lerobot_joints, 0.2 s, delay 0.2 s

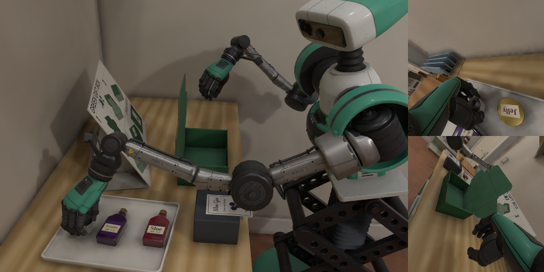R joints 7 46 34 126 86 -91 -45, 424 -332 143, 27 0 -96, 49 86 14, 30, tips 15 25 124, 21 69 125, 4 70 125, -12 70 122, -28 72 109. L joints 68 4 -11 53 -12 -85 50, 727 249 38, -2 -8 -100, -71 -70 7, 29, tips 15 -25 124, 22 -68 125, 4 -70 126, -12 -64 122, -28 -66 109. Torso joints 176. Base. Camera 432 921 671, 1 -87 -49, -100 -4 4
{"right_j1.pos": 6.6, "right_j2.pos": 45.7, "right_j3.pos": 33.8, "right_j4.pos": 126.1, "right_j5.pos": 85.9, "right_j6.pos": -91.2, "right_j7.pos": -45.5, "right_grip.pos": 31, "right_thumb_x.pos": 15.0, "right_thumb_y.pos": 24.5, "right_thumb_z.pos": 124.0, "right_index_x.pos": 21.0, "right_index_y.pos": 69.1, "right_index_z.pos": 125.1, "right_middle_x.pos": 4.1, "right_middle_y.pos": 69.6, "right_middle_z.pos": 125.1, "right_ring_x.pos": -12.4, "right_ring_y.pos": 70.2, "right_ring_z.pos": 121.7, "right_little_x.pos": -27.7, "right_little_y.pos": 72.1, "right_little_z.pos": 109.4, "left_j1.pos": 67.7, "left_j2.pos": 4.0, "left_j3.pos": -11.4, "left_j4.pos": 53.5, "left_j5.pos": -11.7, "left_j6.pos": -85.0, "left_j7.pos": 50.2, "left_grip.pos": 30, "left_thumb_x.pos": 15.0, "left_thumb_y.pos": -25.1, "left_thumb_z.pos": 124.0, "left_index_x.pos": 21.7, "left_index_y.pos": -67.7, "left_index_z.pos": 125.5, "left_middle_x.pos": 3.6, "left_middle_y.pos": -70.4, "left_middle_z.pos": 125.8, "left_ring_x.pos": -12.4, "left_ring_y.pos": -64.4, "left_ring_z.pos": 121.7, "left_little_x.pos": -27.9, "left_little_y.pos": -66.2, "left_little_z.pos": 109.2, "t1.pos": 176.4, "forward.pos": 0.0, "left.pos": 0.0, "turn_left.pos": 0.0}

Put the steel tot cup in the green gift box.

{"right_j1.pos": 6.5, "right_j2.pos": 45.7, "right_j3.pos": 33.8, "right_j4.pos": 126.2, "right_j5.pos": 85.9, "right_j6.pos": -91.2, "right_j7.pos": -45.5, "right_grip.pos": 31, "right_thumb_x.pos": 15.1, "right_thumb_y.pos": 24.3, "right_thumb_z.pos": 124.1, "right_index_x.pos": 21.0, "right_index_y.pos": 69.2, "right_index_z.pos": 125.2, "right_middle_x.pos": 4.1, "right_middle_y.pos": 69.8, "right_middle_z.pos": 124.9, "right_ring_x.pos": -12.5, "right_ring_y.pos": 70.1, "right_ring_z.pos": 121.8, "right_little_x.pos": -27.6, "right_little_y.pos": 72.4, "right_little_z.pos": 109.3, "left_j1.pos": 62.0, "left_j2.pos": 13.5, "left_j3.pos": -19.3, "left_j4.pos": 75.4, "left_j5.pos": 4.0, "left_j6.pos": -94.6, "left_j7.pos": 43.4, "left_grip.pos": 15, "left_thumb_x.pos": 16.1, "left_thumb_y.pos": -40.0, "left_thumb_z.pos": 119.9, "left_index_x.pos": 20.3, "left_index_y.pos": -60.6, "left_index_z.pos": 123.2, "left_middle_x.pos": 3.9, "left_middle_y.pos": -64.4, "left_middle_z.pos": 124.2, "left_ring_x.pos": -12.4, "left_ring_y.pos": -62.9, "left_ring_z.pos": 121.7, "left_little_x.pos": -27.9, "left_little_y.pos": -64.6, "left_little_z.pos": 109.2, "t1.pos": 176.5, "forward.pos": 0.1, "left.pos": -0.1, "turn_left.pos": 0.0}
